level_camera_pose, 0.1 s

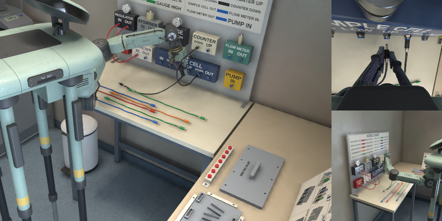R 165 868 1735, 36 92 13, 84 -26 -48, 11. Base. Camera 984, 4 54 84, 100 -8 0
R541717684536592513584474452011 B500500500

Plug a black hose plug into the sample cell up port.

R542717684536592513584474452000
